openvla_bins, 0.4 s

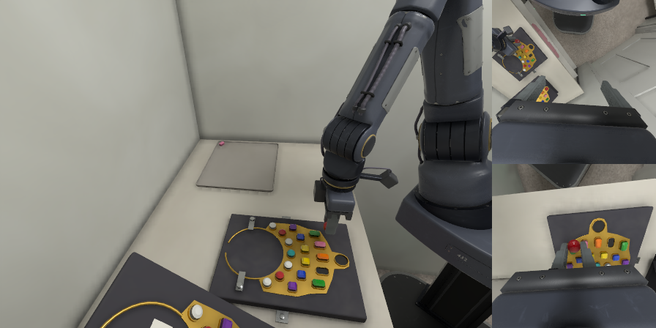R 194 137 564, 5 82 57, -16 57 -80, 24. L 363 -32 108, 5 82 57, 64 41 -65, 110. Base. Camera 518, -5 -82 -57

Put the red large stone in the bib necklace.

139 159 100 128 128 128 0 128 128 128 128 128 128 255 128 128 128
